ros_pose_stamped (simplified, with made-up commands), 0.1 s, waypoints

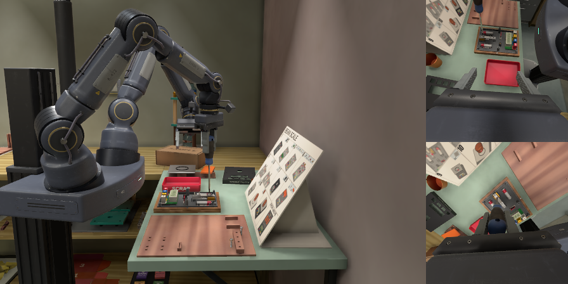R 414 109 195, 0 1 -100, -39 -92 -1, 33. L 296 317 159, 15 -69 -71, -98 -20 0, 90. Base. Camera 616 -1023 443, -16 97 -19, 99 17 1
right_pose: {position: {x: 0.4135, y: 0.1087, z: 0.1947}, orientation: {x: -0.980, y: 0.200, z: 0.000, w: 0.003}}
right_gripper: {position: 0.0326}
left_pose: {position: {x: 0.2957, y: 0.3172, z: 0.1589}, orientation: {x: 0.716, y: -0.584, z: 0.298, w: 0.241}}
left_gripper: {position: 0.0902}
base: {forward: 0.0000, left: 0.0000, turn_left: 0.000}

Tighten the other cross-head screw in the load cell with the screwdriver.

right_pose: {position: {x: 0.4131, y: 0.1090, z: 0.1947}, orientation: {x: -0.988, y: -0.156, z: 0.002, w: 0.002}}
right_gripper: {position: 0.0000}
left_pose: {position: {x: 0.2954, y: 0.3176, z: 0.1587}, orientation: {x: 0.716, y: -0.584, z: 0.298, w: 0.241}}
base: {forward: -0.0001, left: -0.0001, turn_left: 0.000}
